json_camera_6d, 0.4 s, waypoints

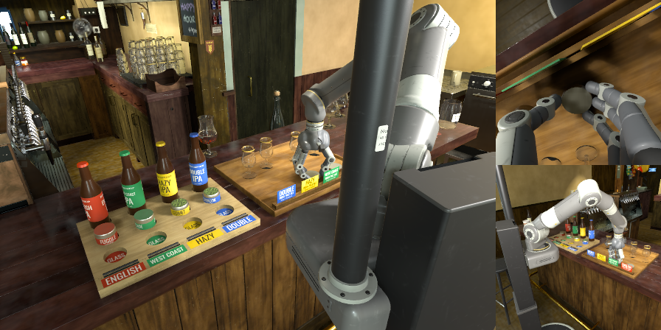R 240 25 1223, 3 89 46, -100 6 -4, 54, tips 0 -42 176, 30 21 178, 0 36 178, -30 19 178. Base. Camera 622, -4 -89 -46
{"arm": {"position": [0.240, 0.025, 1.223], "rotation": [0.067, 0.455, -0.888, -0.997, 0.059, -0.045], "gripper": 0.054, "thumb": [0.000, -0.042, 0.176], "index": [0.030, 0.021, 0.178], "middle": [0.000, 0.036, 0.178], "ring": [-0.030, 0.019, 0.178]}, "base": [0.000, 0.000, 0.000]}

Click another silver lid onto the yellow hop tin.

{"arm": {"position": [0.225, 0.013, 1.206], "rotation": [0.093, 0.451, -0.888, -0.995, 0.070, -0.069], "gripper": 0.040, "thumb": [0.000, -0.038, 0.175], "index": [0.030, 0.019, 0.178], "middle": [0.000, 0.035, 0.177], "ring": [-0.030, 0.017, 0.178]}, "base": [0.000, 0.000, 0.001]}
